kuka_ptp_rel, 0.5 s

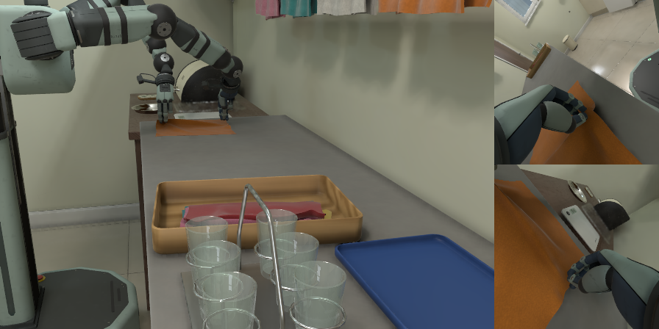R joints 102 -5 28 51 -12 -41 -67, 593 50 29, 0 -1 -100, 10 99 0, 0, tips 15 42 102, 20 49 104, 5 35 103, -8 36 47. L joints 124 24 25 117 -3 -18 -99, 390 74 30, 0 -1 -100, 11 99 -1, 0, tips 14 -36 102, 20 -46 105, 5 -44 104, -8 -36 47. Torso joints 675. Base. Camera 214 -1466 342, 28 91 -29, 96 -29 0

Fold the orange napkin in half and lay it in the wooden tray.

R: PTP_REL {A1 0.31, A2 0.07, A3 0.01, A4 0.40, A5 -0.01, A6 0.12, A7 0.06}
R: SET_thumb({thumb_x -1.1, thumb_y -9.7, thumb_z 5.0})
R: SET_index({index_x 0.4, index_y 3.8, index_z 2.0})
R: SET_middle({middle_x 0.0, middle_y 5.8, middle_z 2.5})
R: SET_ring({ring_x -0.1, ring_y -0.4, ring_z 1.5})
L: PTP_REL {A1 0.25, A2 0.05, A3 0.00, A4 0.15, A5 0.04, A6 -0.07, A7 0.09}
